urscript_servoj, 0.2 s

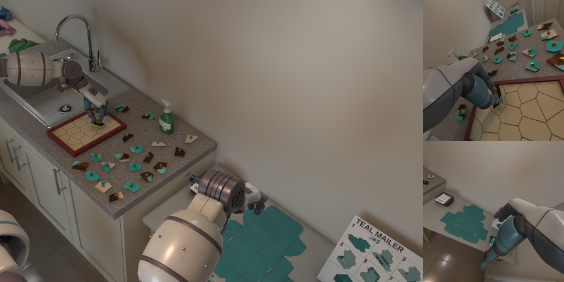R joints 28 105 18 100 101 -73 15, 605 -571 1355, 0 0 -100, 100 0 0, 119, tips 21 -14 152, 30 130 154, 6 130 155. L joints 123 62 -112 83 126 -51 -52, 771 404 993, -2 0 -100, -53 85 1, 0, tips 21 -43 153, 24 -71 155, 8 -55 86. Torso joints 478. Base. Camera -17 -980 2286, 57 49 -66, 71 -70 10
servoj([0.4972, 1.8387, 0.3058, 1.7512, 1.7573, -1.2770, 0.2657]) # right
rq_move(0) # right
set_thumb([0.021, -0.014, 0.152]) # right
set_index([0.030, 0.130, 0.154]) # right
set_middle([0.006, 0.130, 0.155]) # right
servoj([2.1412, 1.0859, -1.9554, 1.4429, 2.1925, -0.8976, -0.9057]) # left
rq_move(255) # left
set_thumb([0.021, -0.043, 0.153]) # left
set_index([0.024, -0.071, 0.155]) # left
set_middle([0.008, -0.055, 0.086]) # left
set_torso([0.478])
set_base([0.000, 0.000, 0.0000])

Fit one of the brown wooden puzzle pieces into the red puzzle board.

servoj([0.4965, 1.8395, 0.3056, 1.7514, 1.7569, -1.2770, 0.2656]) # right
servoj([2.2021, 1.1461, -2.0261, 1.5245, 2.0068, -0.7459, -0.5418]) # left
set_thumb([0.022, -0.047, 0.152]) # left
set_index([0.025, -0.067, 0.155]) # left
set_base([0.000, 0.000, -0.0003])
